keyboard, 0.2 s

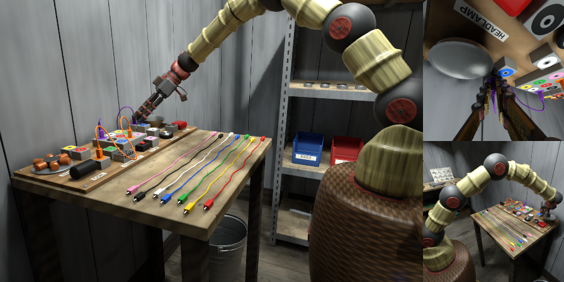R -273 243 1042, -67 71 -21, 29 -1 -96, 11. Base. Camera 310, 0 31 95, 100 0 0

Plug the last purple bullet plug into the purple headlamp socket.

> d1 r1 z11
